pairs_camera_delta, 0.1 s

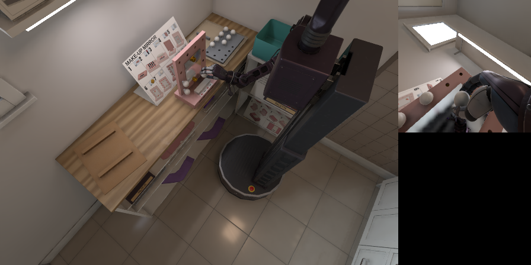R 27 -304 1060, -85 -12 51, -46 -30 -84, 26, tips 13 19 104, 20 58 105, 5 58 105, -8 36 47, -18 35 43. Base. Camera 1817, -4 -43 -90

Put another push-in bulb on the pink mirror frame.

position x=-18 y=+25 z=-21 rotation rx=+7.6 ry=-4.2 rz=-3.8 grip=-15 thumb thumb_x=+2 thumb_y=+21 thumb_z=-6 index index_x=-2 index_y=-12 index_z=-3 middle middle_x=+0 middle_y=-10 middle_z=-3 ring ring_x=+0 ring_y=-1 ring_z=+1 little little_x=+0 little_y=+0 little_z=+0
